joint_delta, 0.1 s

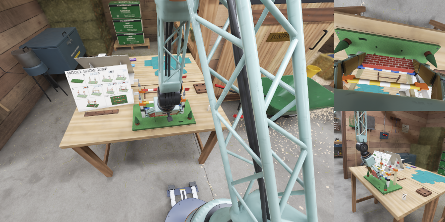R joints -27 34 142 16 -24 0, 612 258 100, 46 11 -88, -20 98 2, 169. Torso joints 146. Base. Camera 58 214 754, 66 2 -75, 4 -100 0

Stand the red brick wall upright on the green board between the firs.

R491543511511429515491 B500500500
